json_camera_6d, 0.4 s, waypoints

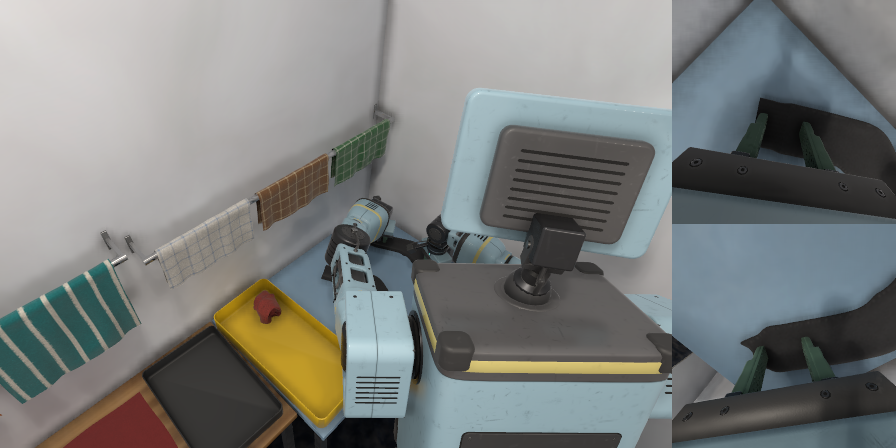R 315 164 1394, -1 73 69, -36 -64 67, 47. L 148 49 1503, 6 42 91, 97 17 -15, 44. Base. Camera 1099, 2 -72 -70
{"right": {"position": [0.315, 0.164, 1.394], "rotation": [-0.933, 0.242, -0.265, -0.359, -0.645, 0.675], "gripper": 0.047}, "left": {"position": [0.148, 0.049, 1.503], "rotation": [0.218, -0.893, 0.394, 0.974, 0.173, -0.148], "gripper": 0.044}, "base": [0.000, 0.000, 0.000]}

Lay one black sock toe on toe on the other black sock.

{"right": {"position": [0.315, 0.167, 1.398], "rotation": [-0.935, 0.234, -0.265, -0.354, -0.646, 0.677], "gripper": 0.044}, "left": {"position": [0.148, 0.052, 1.506], "rotation": [0.218, -0.893, 0.394, 0.974, 0.172, -0.147], "gripper": 0.044}, "base": [0.000, 0.000, 0.000]}
